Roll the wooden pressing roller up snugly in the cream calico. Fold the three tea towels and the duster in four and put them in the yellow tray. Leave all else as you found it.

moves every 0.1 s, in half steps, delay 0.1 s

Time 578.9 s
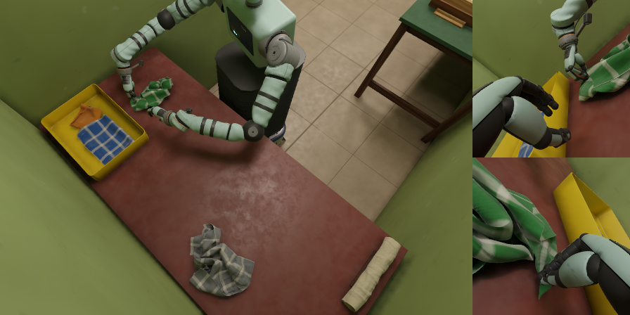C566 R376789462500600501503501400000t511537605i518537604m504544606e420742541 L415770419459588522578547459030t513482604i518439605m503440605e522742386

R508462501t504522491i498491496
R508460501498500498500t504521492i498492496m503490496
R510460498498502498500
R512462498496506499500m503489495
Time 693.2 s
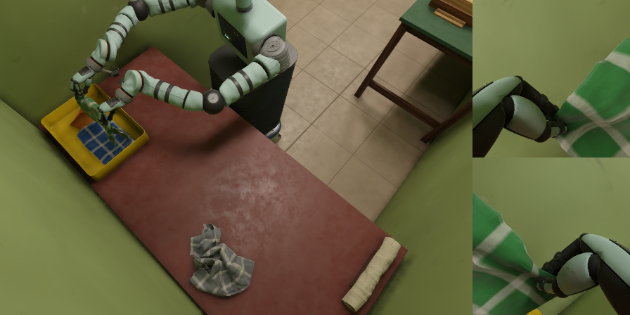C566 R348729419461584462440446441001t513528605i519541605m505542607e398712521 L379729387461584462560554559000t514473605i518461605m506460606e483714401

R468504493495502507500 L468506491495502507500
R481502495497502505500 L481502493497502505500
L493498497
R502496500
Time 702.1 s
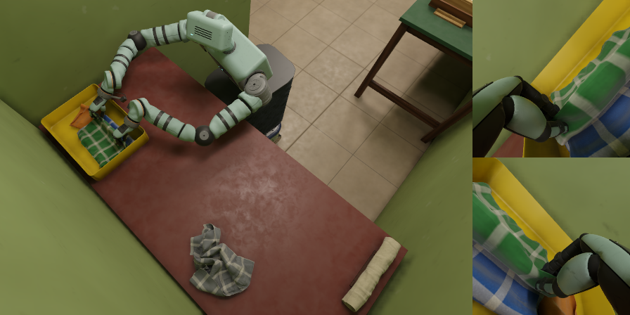C566 R345779422477595479431469434001t511528605i517541605m503543606e384755520 L376779390478595479569530566001t514473605i521460605m505459606e471762392

Rt502488499i501520500m500520499 Lt499511500i499478501m499481500
Rt501486500i500520499m500516500 Lt499513500i498480500m500485499
Rt500492500i500511499 Lt499508501i499489500m500491500
Lt500503500i499496500
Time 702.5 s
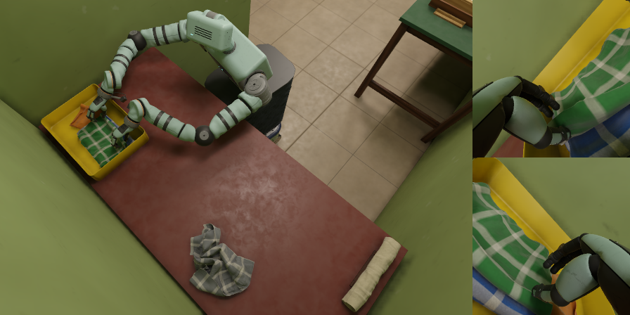C566 R345779422477595479431469434033t513516604i518562605m503562605e384755520 L376779390478595479569530566032t513484604i518438605m504440605e472762392

hold
hold
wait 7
R504498501502500498500 L504498501502500498500
R505498503505498495500 L504498501505500495500
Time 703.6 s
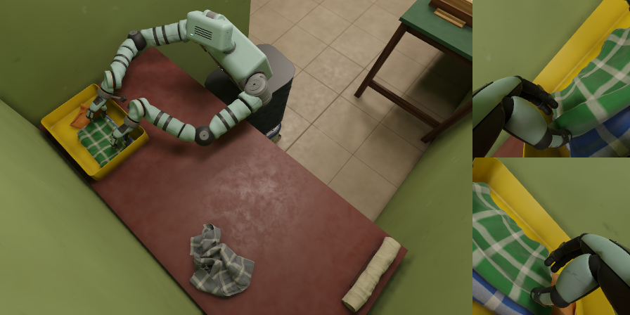C566 R345779422478595480431470434035t513516604i518563605m503563605e384755520 L376779390479596479569530566034t513484605i518437606m503437605e471762392

R507498505508498490500 L507498505509500492500
R512498508514500485500 L510498510514500487500
R517496513517500481500 L515498514517500481500
R520496519519500478500 L520496519519500478500
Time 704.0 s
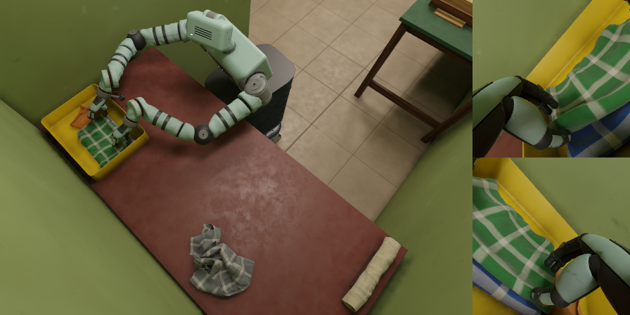C566 R347779424487598487429482432035t513516604i518563605m503563605e384753518 L377779392486598487571519568034t513484605i518437606m503437605e470761393

R522490521519500480500 L522490521517500481500
R520480519514500485500e500474490 L520480519514500485500
R517468513509500492500 L517470513508500490500
R510460508 L512462508
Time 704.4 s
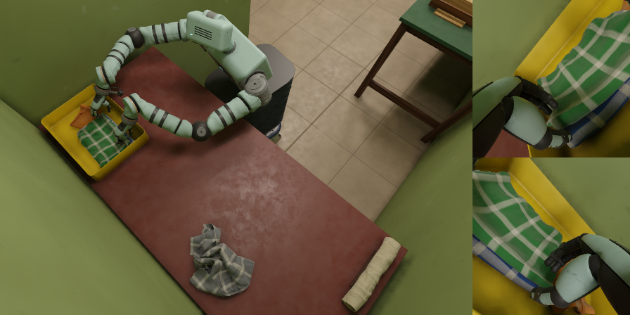C566 R351776429500600500428499430035t513516604i518563605m503563605e384746517 L382776396500600499572501569034t513484605i518437606m503437605e468757395

R507456505 L507456505
R505454503 L507454503
R505454503 L507456503
R507456503 L507456505
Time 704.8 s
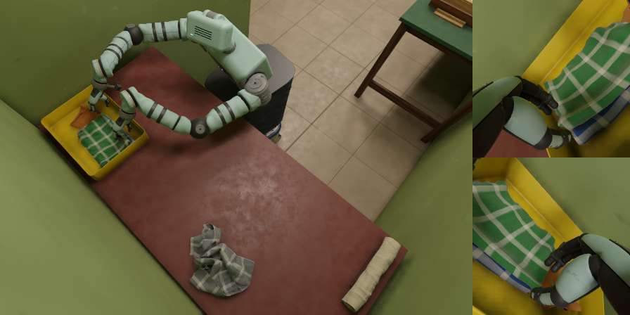C566 R352768429500600500428500430035t513516604i518563605m503563605e384743517 L383768397500600500572500569034t513484605i518437606m503437605e467754396

R507456503 L507456505
R507456505 L507454505
R507454505 L509456505
R507454505 L509456505
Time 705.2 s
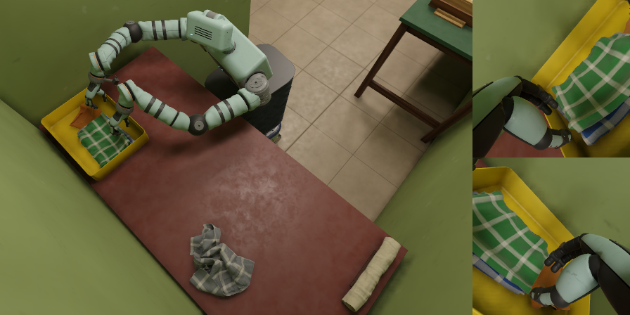C566 R353759430500600500428500430035t513516604i518563605m503563605e384738516 L383759398500600500572500569034t513484605i518437606m503437605e465749397

R507456503 L507458503
R505462503 L507460503
R505468503 L507468505
R504476501 L507478503
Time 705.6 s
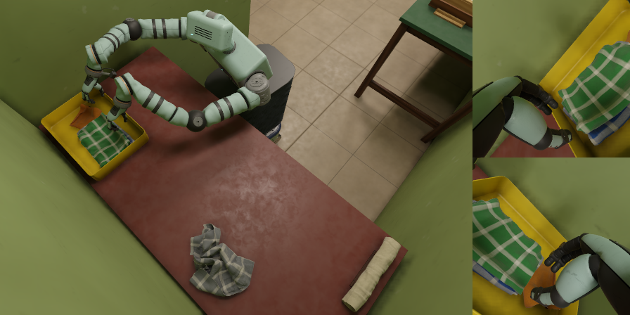C566 R353750431500600500428500430035t513516604i518563605m503563605e385733515 L384750399500600499572500569034t513484605i518437606m503437605e464742399

R504484501 L506486501
L504492501
hold
L504496501
hold
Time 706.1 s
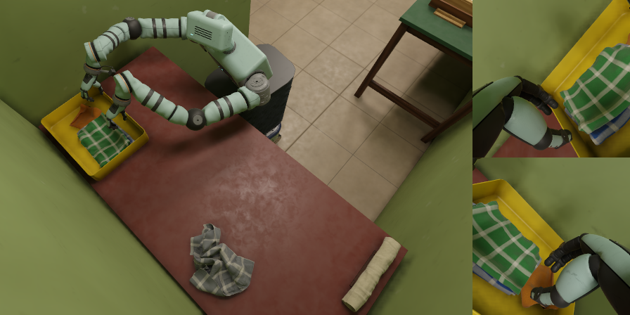C566 R353748431500600500428500430035t513516604i518563605m503563605e385732515 L384748399500600499572500569034t513484605i518437606m503437605e464741399

B500502500
B499508501
B498516502
L510496496502500502500 B497524503
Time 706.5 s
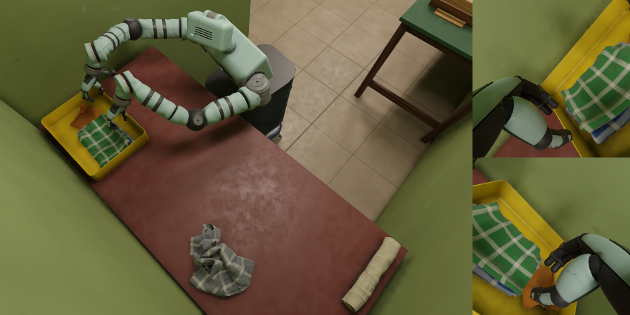C566 R355749430500600500428500430035t513516604i518563605m503563605e386732514 L385748397501600499572500569034t513484605i518437606m503437605e465741398

B496532504
B495539505
B494546505
B494552506
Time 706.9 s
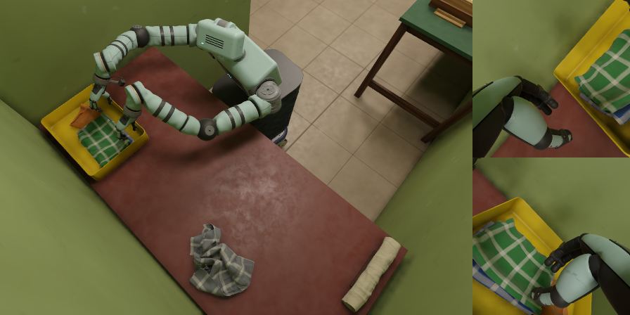C566 R367748416500600500429500429035t513516604i518563605m503563605e396732502 L398748384500600500571500570034t513484605i518437606m503437605e477741387

B493556507
B492561508
B492564508
B492566508
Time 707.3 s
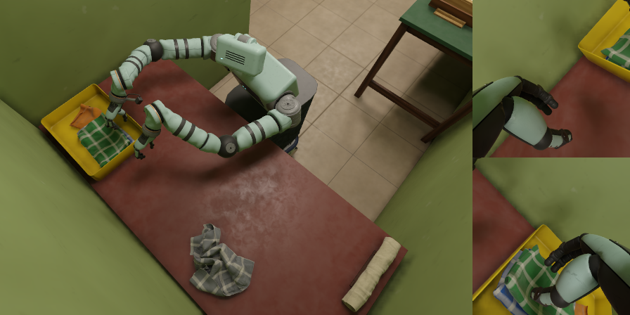C566 R388748394500600500431500428035t513516604i518563605m503563605e414732482 L419748363500600500570500572034t513484605i518437606m503437605e497741369

L504498501 B491568509
B491569509
B492568509
B492565508
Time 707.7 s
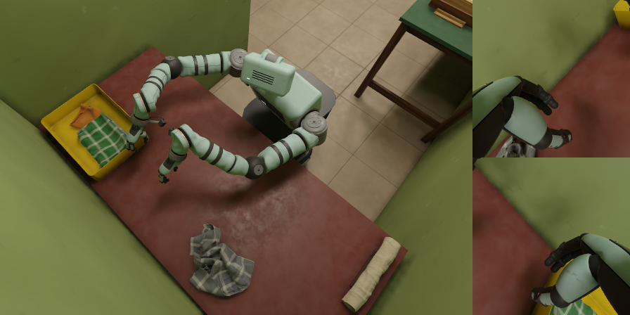C566 R413748369500600500433500426035t513516604i518563605m503563605e436732458 L445748339500600500568500574034t513484605i518437606m503437605e522741347

B492563508
B492559507
B493554507
L503496504 B494549506
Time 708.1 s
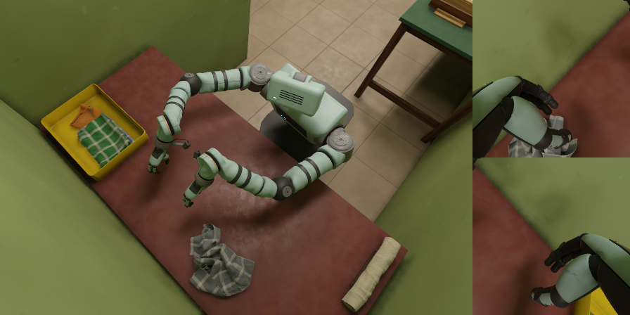C566 R436748347500600500434500425035t513516604i518563605m503563605e457732436 L469748317500600500566500575034t513484605i518437606m503437605e546741327

B495543505
B496536504
B496528504
B497520503
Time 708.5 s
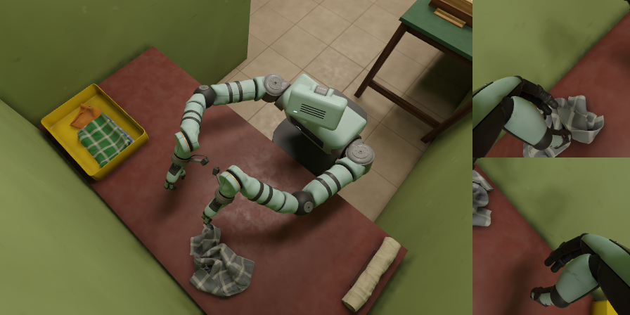C566 R451748332500600500436500423035t513516604i518563605m503563605e472732421 L485748303500600500565500576034t513484605i518437606m503437605e563741313

B499512501
R499496506500500498500
hold
hold
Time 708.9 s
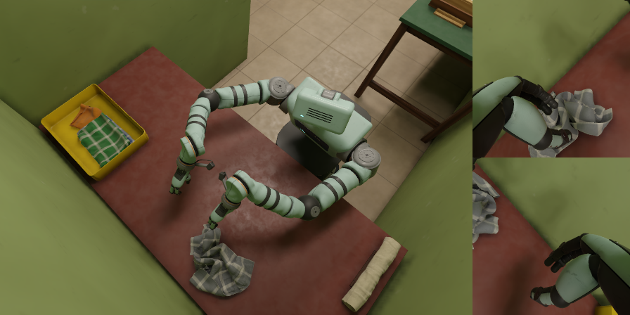C566 R454748329500600500436501423035t513516604i518563605m503563605e477732416 L488748300500600500565500576034t513484605i518437606m503437605e568741309

R502496502
hold
hold
hold
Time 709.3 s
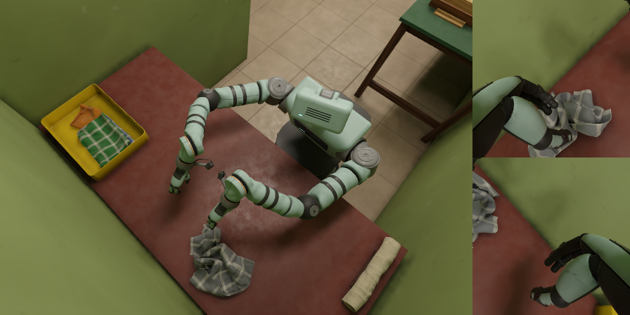C566 R454748329500600500436500423035t513516604i518563605m503563605e477732416 L488748301500600500565500576034t513484605i518437606m503437605e568741309

hold
R510496496500498500500 L513498492500502500500t500503500i500498500m500498500
R519498491500494500500 L525498481500504500500i500497500m500497500
R527500483500488500500 L537500469500508500500
R534504476500484500500 L547504457500510500500
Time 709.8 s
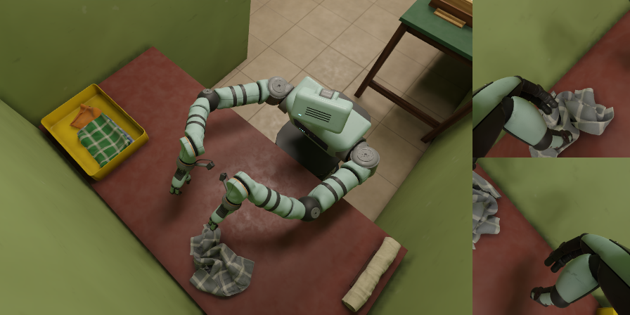C566 R456748328501600500438501421035t513516604i518563605m503563605e477732415 L491749298500600500566500575039t513486605i518435606m503435605e571744305

R540512471500482502500 L554510448500512500500
R543518468500478502500 L559516445500514500500
R543522466500476500500 L561522445500516500500
R539526469498476500500 L559528445500516498500
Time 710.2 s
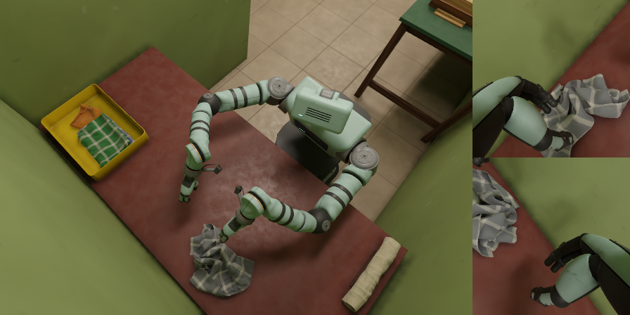C566 R465752321500600501451500413035t513516604i518563605m503563605e479736410 L503752286499600500574501568040t513487605i518434606m503434605e583752294

R537532469498476500500 L554534448500516498500
R533540470500474500500 L550540451502516500500
R529548470500474500500 L547548455502516500500
R526554473500476500500 L544554460500514500500
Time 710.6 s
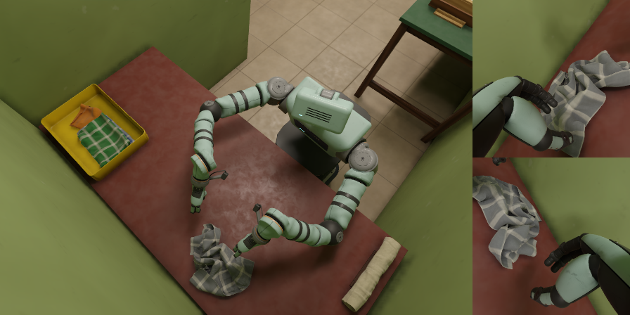C566 R472759315500600500467500406035t513516604i518563605m503563605e480740407 L513760276500600500581500559040t513487605i518434606m503434605e593758289

R518554477500478498500 L537554465500512500500
R515550481500482498500 L530548472500512498500
R510538488498488500500 L521538482500510498500
R507524493498490500500 L512524490
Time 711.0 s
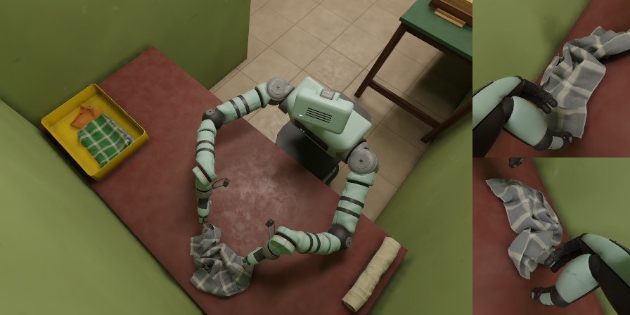C566 R476773308500600500484500401035t513516604i518563605m503563605e482750402 L522773267500600500587500549040t513487605i518434606m503434605e605769286

R504510499 L506510497500502500500
R502502502
hold
hold
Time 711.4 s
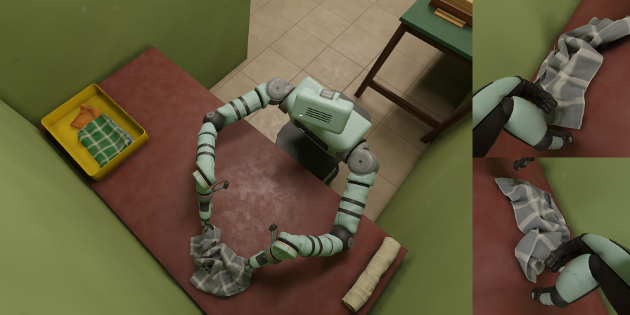C566 R477776307500600500488500401035t513516604i518563605m503563605e482751402 L523776266500600500588500548040t513487605i518434606m503434605e606770286

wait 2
R501496504
L501496504
R501496504
hold
L500496502
hold
Le502492498
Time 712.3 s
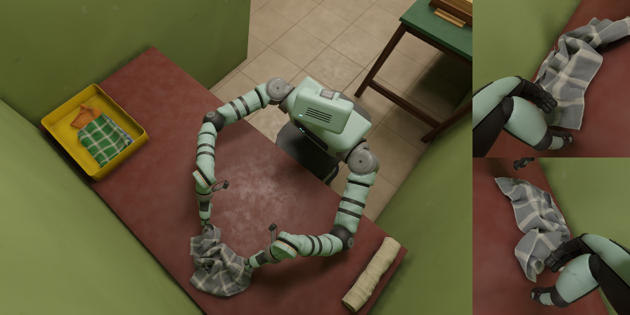C566 R476776308500600500487500401035t513516604i518563605m503563605e482751402 L523776266500600500588500548040t513487605i518434606m503434605e605770286

L501496504e518470485
Le528448477
Le530440476
Le525440481
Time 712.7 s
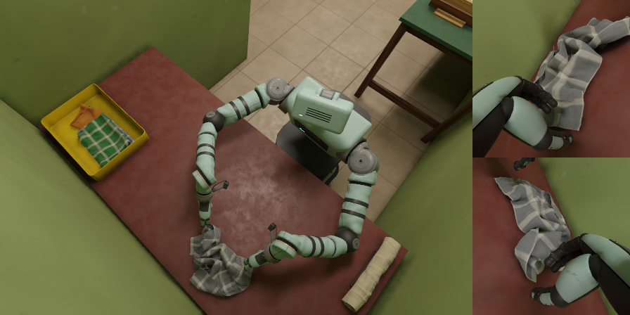C566 R476776308500600500487500401035t513516604i518563605m503563605e482751402 L522776266500600500588500548040t513487605i518434606m503434605e611760282

Le520440486
Le515440491
Le510458496
hold
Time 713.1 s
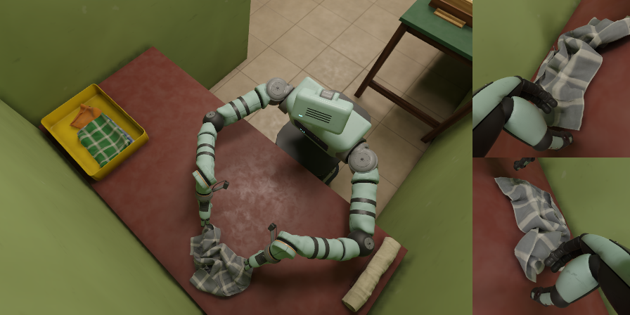C566 R476776308500600500487500401035t513516604i518563605m503563605e482751402 L522776266500600500588500548040t513487605i518434606m503434605e615749280

L502496502
hold
hold
R502498502 L498498500
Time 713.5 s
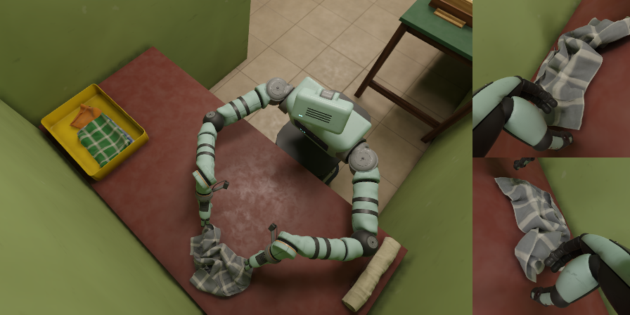C566 R476776308500600500487500401035t513516604i518563605m503563605e482751402 L523776266500600500588500548040t513487605i518434606m503434605e616747279

R502502500 L496502501
R502508498 L494508499
R501512496 L491514497
R499516494 L491516497
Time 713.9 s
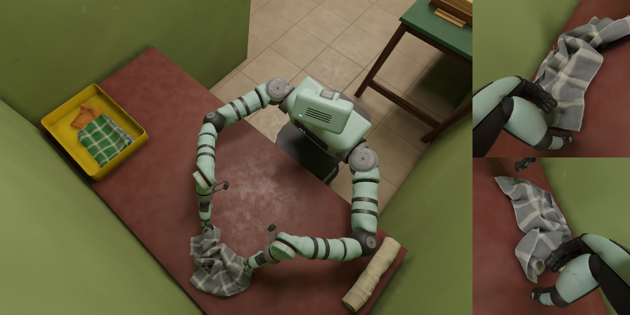C566 R477777307500600500487500401035t513516604i518563605m503563605e482752402 L522777265500600500588500548040t513487605i518434606m503434605e615748280

R499520496 L493518497
R502520500 L496520499
R502520502 L498522502
R502522502 L500522502
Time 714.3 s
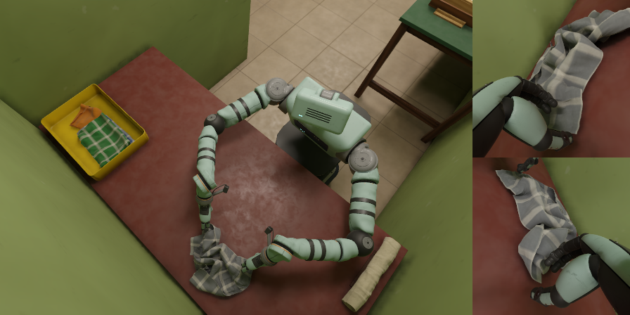C566 R476782306500600500487500401035t513516604i518563605m503563605e483754401 L520782264500600500588500548040t513487605i518434606m503434605e614751280

R501522504 L500522502
R501520504 L500520502
R501518504 L502518502
R503512504 L502512502
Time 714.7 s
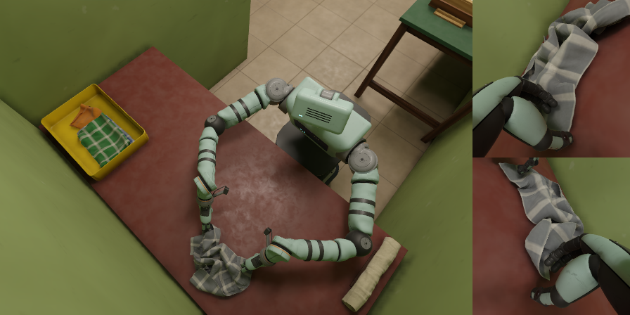C566 R476788306500600500487500401035t513516604i518563605m503563605e483757402 L520788264500600500588500548040t513487605i518434606m503434605e614754280

R503506504 L501506504
hold
L502498502
hold
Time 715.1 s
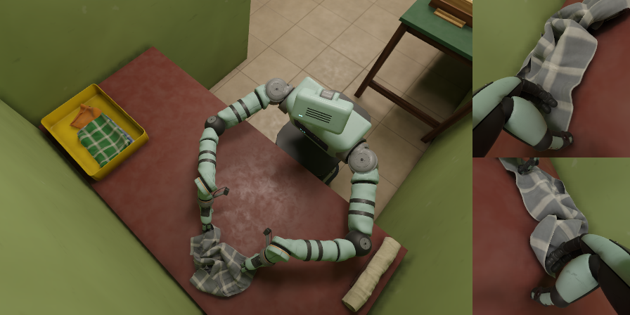C566 R476790306500600500487500401035t513516604i518563605m503563605e483759402 L520790264500600500588500548040t513487605i518434606m503434605e614755280

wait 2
R500500502 L500498502
R500502502 L500500502
R502504502
R503504504 L502500502
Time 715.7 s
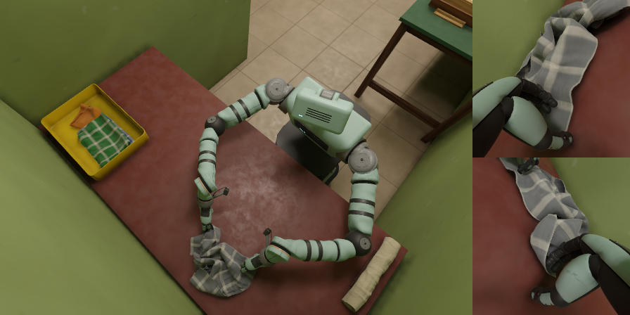C566 R476791306500600500487500401035t513516604i518563605m503563605e483759402 L520791264500600500588500548040t513487605i518434606m503434605e614755280

R501504504
L500500502
R500504502m500499500 L500502502
hold
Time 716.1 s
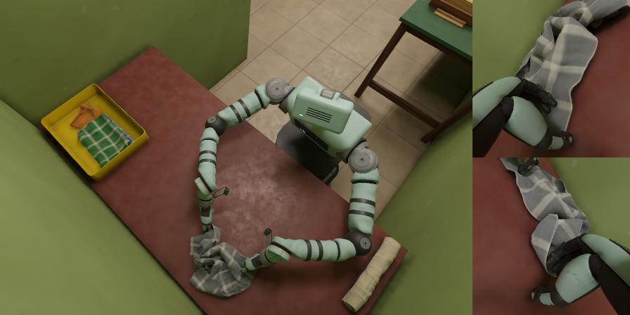C566 R477791306500600499487499401035t513516604i518563605m503563605e483759402 L520791264500600500588500548040t513487605i518434606m503434605e614755280

L500502502500500500500
Ri500500501m500500501
hold
Li500501500
Rt500503500i500497500m500497500 Lt500496500i500503500m500503500
Rt500505500i500494500m500495500 L498502500t500494500i500505500m500505500
R500504500t500505500i500494500m500495500 Li500505500m500505500
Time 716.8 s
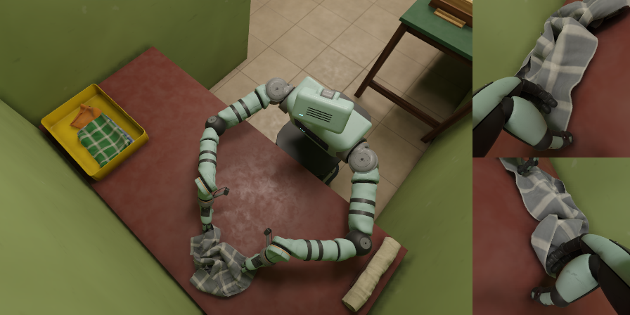C566 R477791306500600499487499401032t513517604i518562606m503561605e483759402 L520791264499600500588501548038t513485605i518435605m503435605e614756280

Rt500504500i500493500m500495500 L498500500t500495500i500505500m500505500
R500504500t500504500i500493500m500495500 L498500500t500496500i500506500m500505500
Rt500504500i500493500m500495500 L496502501t500496500i500506500m500505500
R500504502t500504500i500493500m500495500 Lt500496500i500506500m500505500
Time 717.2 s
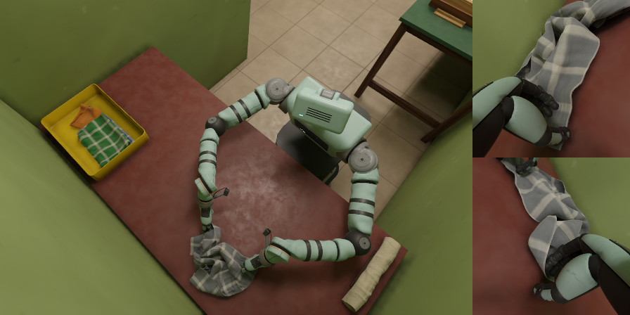C566 R477791305500600499487499401020t513522604i518555606m503555605e483759401 L519791264499600500588501548026t513480605i518440606m503442605e614756280

R498504500t500504500i500493500m500495500 L498500500t500496500i500506500m500505500
Rt500504500i500493499m500495500 L496502501t500496500i500506500m500505500
R500504500502500502500t500505500i500493499m500494500 L496502501t500496500i500506500m500505500
Rt500505500i500493499m500494500 L498502500t500495500i500506500m500505500
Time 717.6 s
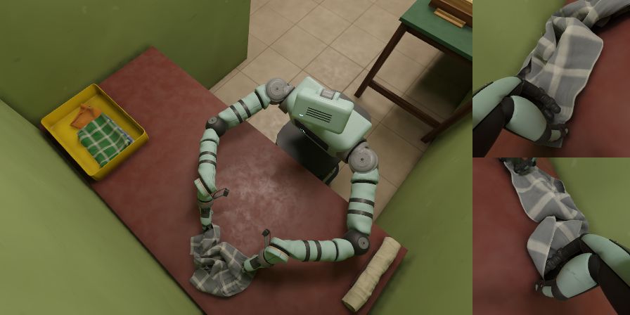C566 R476791305500600499487499401008t513527605i518546606m503549605e484759401 L518791263499600500588501548015t513475605i518447605m503448605e613756281

R500502502t500505500m500495500 L498502500t500495500i500506500m500505500
R500502500t500505500i500495499m500495500 L498502500t499495500i500506500m500505500
Rt500507500i500495499m500495500 L498502500t499495500i500506500m500505500
R500504500t500508499m500495500 L498502500t500494500i500506500m500506500
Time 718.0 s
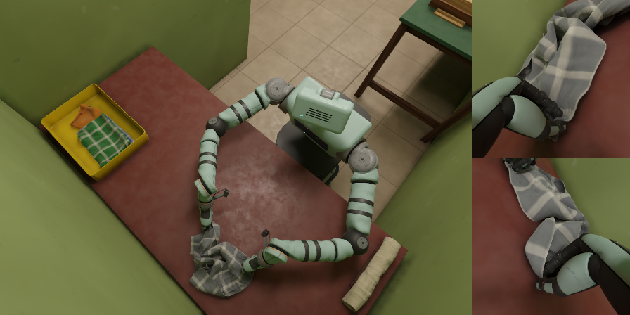C566 R476791304500600500487500401001t513529605i518542606m503542605e484759400 L518791263499600500588501548004t513471605i518454606m503453606e612756281

R500504500t500510499 Lt500493499i500507498m500506499
Rt501513497i499494498m500498499 Lt500494499m500506499
Rt503527489i497485493m501493496 Li499503499m500502499
Rt505539479i496477487m501489493 Lt501481493i498511496m501506497
